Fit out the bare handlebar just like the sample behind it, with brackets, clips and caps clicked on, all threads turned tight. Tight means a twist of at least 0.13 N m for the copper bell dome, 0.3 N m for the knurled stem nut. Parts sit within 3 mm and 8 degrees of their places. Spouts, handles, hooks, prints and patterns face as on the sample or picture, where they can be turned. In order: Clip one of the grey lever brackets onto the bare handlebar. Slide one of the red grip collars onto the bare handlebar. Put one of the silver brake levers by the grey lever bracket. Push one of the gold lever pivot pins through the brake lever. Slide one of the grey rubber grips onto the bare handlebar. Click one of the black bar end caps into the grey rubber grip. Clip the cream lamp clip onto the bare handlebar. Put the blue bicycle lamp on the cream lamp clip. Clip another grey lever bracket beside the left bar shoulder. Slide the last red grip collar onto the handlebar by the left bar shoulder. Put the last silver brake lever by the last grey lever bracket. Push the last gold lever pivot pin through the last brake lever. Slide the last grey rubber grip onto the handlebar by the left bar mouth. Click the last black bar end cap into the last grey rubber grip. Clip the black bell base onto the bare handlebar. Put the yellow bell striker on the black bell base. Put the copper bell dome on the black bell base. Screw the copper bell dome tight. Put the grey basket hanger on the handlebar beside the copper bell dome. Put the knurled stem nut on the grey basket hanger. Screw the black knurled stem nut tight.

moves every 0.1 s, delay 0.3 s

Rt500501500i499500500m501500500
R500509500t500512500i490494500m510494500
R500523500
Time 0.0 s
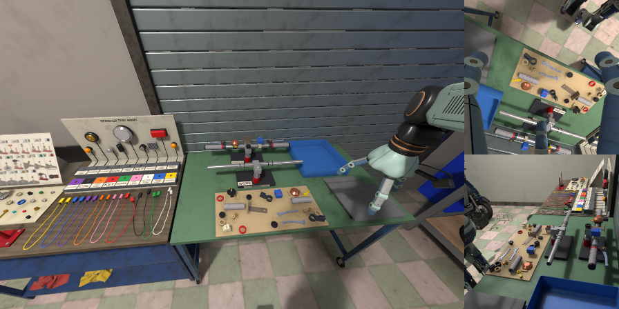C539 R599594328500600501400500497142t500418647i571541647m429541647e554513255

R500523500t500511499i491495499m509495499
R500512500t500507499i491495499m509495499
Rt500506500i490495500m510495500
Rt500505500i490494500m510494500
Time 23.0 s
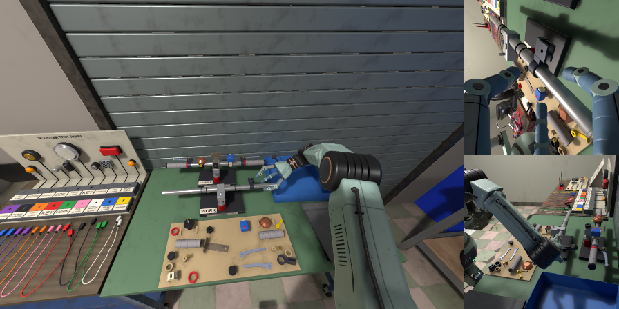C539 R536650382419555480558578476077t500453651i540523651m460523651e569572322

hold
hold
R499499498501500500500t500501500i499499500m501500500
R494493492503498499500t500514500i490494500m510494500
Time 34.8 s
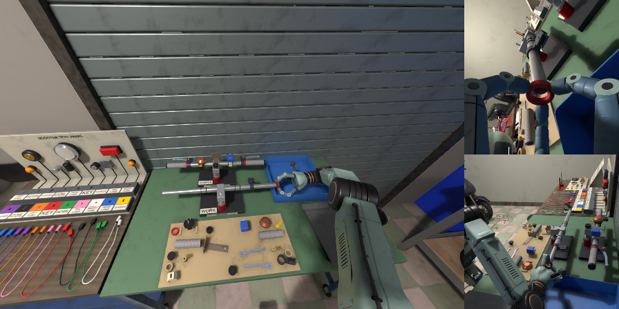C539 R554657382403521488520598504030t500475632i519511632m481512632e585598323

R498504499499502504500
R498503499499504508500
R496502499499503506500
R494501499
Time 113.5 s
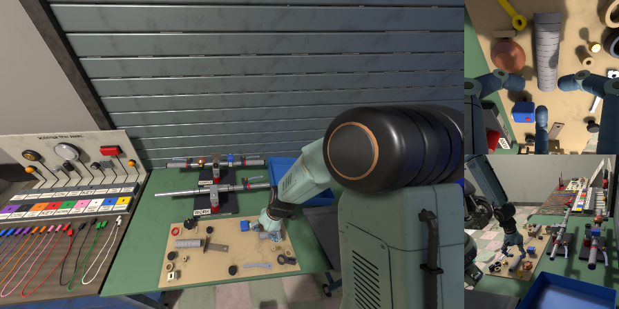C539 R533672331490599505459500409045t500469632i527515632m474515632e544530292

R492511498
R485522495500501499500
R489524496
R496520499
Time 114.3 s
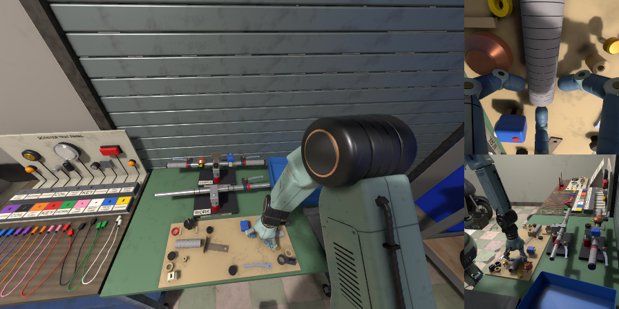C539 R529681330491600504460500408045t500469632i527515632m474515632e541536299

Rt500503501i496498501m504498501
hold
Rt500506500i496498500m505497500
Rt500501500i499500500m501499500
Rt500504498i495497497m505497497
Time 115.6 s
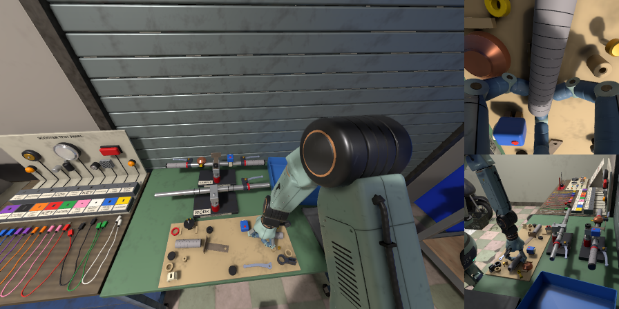C539 R529682330491600504460501408016t500479630i514512628m493503623e541537300

R488500499i502496499m495503502
R487500499t500501499i501497499m496502502
R492500499i499498499
Rt500500499i499498499m497502501
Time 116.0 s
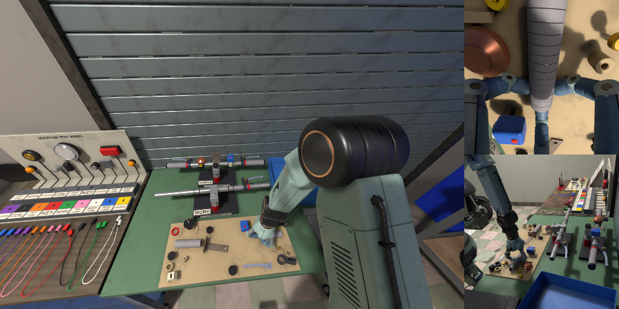C539 R528682329491600504460501408024t500477632i518512632m487508629e540537300

Ri499499499
Rt500501500m498501501
Rt500501500
Ri500499500m501500500
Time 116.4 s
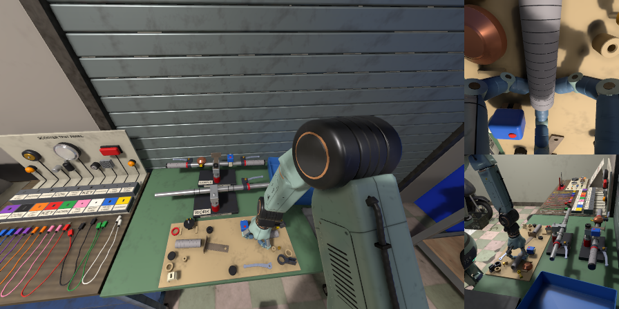C539 R524682329491600504460501408029t500476632i521512633m483510631e538537300

Rt500499499i501500500m500500499
Rt500497499i503501500m498501499
Rt500495500i504502500m496502500
Rt500496500
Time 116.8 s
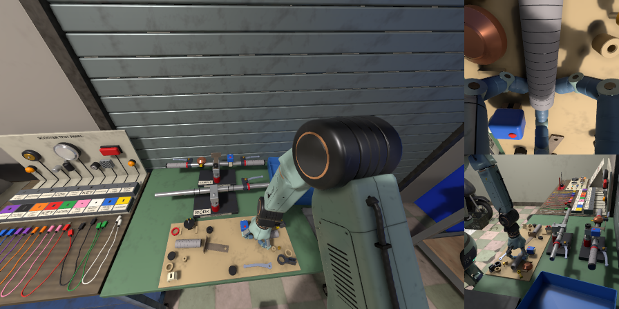C539 R524682329491600504460500408031t500476633i521512633m481511632e538537300

Rt500498500m496502501
hold
hold
R505501501t500501501m498501501
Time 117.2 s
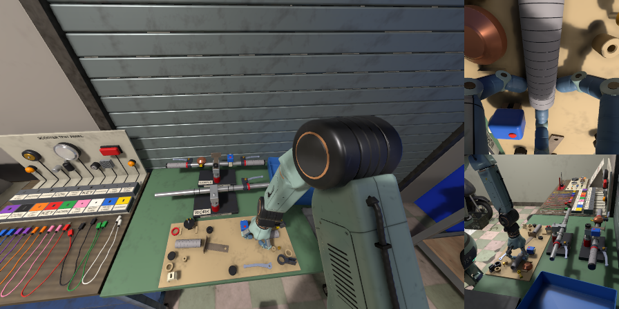C539 R524682329491600504460500408038t500471632i524514633m479512631e538537300

R510502501
R511502501
R509501501i499500499
R506500501
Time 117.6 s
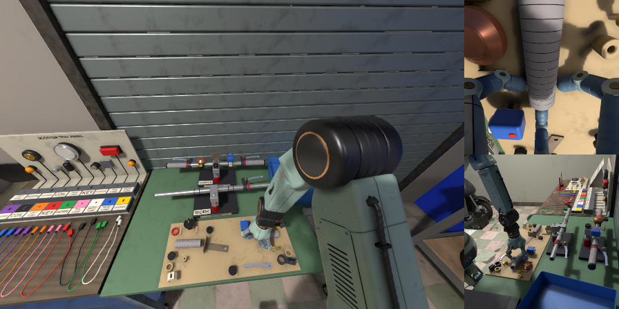C539 R525682329491600504460501408041t500471632i525515633m476514632e538537300

R505500500
hold
hold
Ri501499501
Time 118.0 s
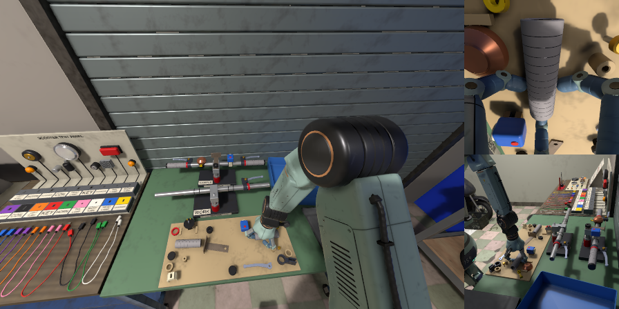C539 R529683330491600504460500408041t500472633i525515633m476514633e540538301

Ri502499501
Rt500503500i498497501m503498500
Rt500502499i498498499m503498499
Rt500503499m503498499
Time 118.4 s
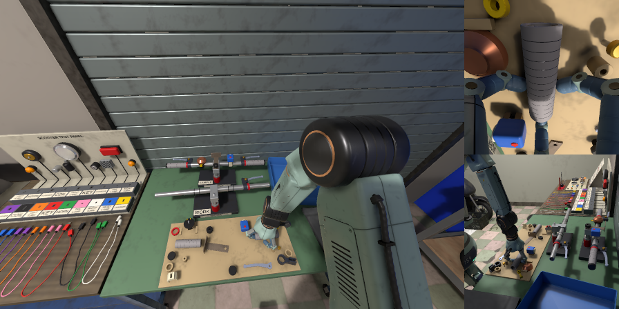C539 R530683330491600504460501408040t500472633i523515632m476514633e541538301

Ri498499499m503499499
hold
R500496500
R500492500t500502499i498498499
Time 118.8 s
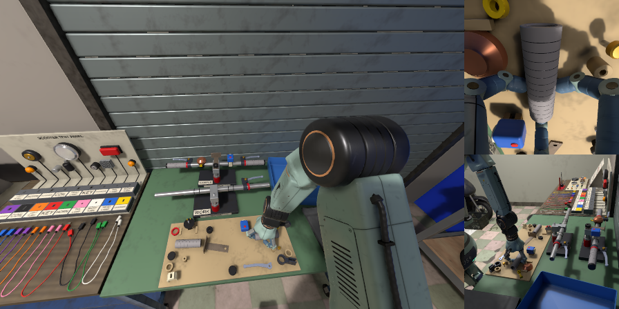C539 R530683330491600504460500408035t500474632i522513632m478512632e541538301

R500487500
R500484500
R500489500t500502500m501499500
hold
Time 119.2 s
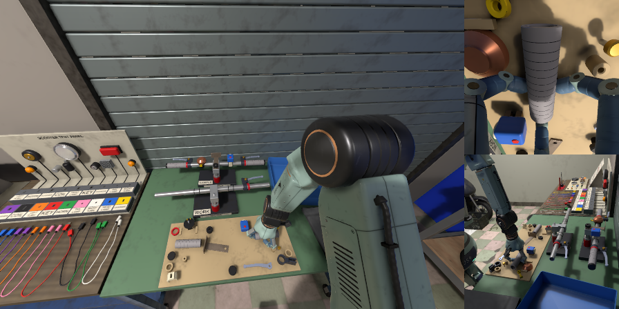C539 R530682330491600504460500408033t500474632i521513632m480512632e541536299

hold
Rt500502499i498498499
R500497500i499498500
R501484502499503500500
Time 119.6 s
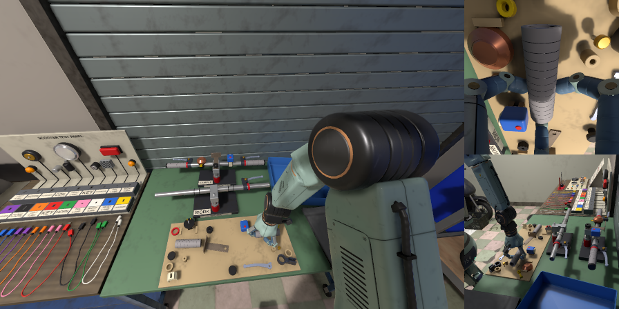C539 R530677330491600504460501408032t500475632i521513632m480511631e542533296

R503472504499509500500t500501500i499499500m499500501
R507475508498520500500
R511484512497529500500
R512492514497533499500m499501500
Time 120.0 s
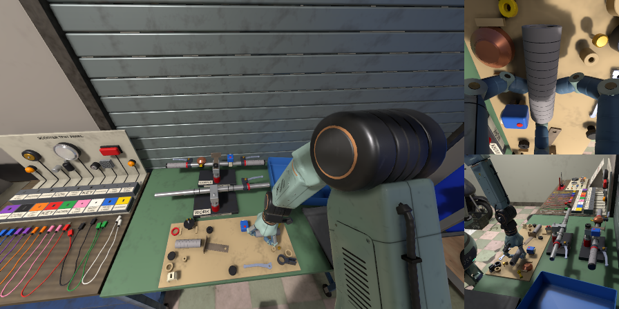C539 R530674330491600504458500409032t500476632i521513632m481511631e542532294

R512494514497534499500i500499500
R511497512497534499500
R511498512498534499500
R510498512498535499500
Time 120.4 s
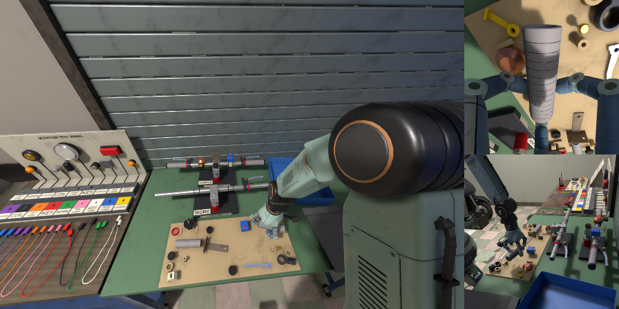C539 R534666335493600504427497431032t500475633i521513633m480511632e545528289

R510498511498534499500
R509499511499534499500
R509499511499534499500
R509498511499534500500
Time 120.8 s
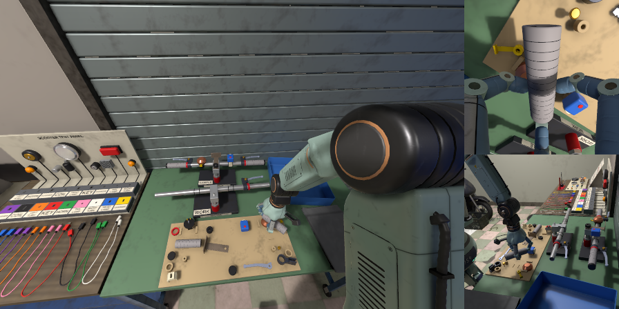C539 R539665340495600503403496477033t500475633i521513633m480512632e546529291

R509498510499534500500
R509498510499534499500
R509499510499534499500
R509499511499534499500
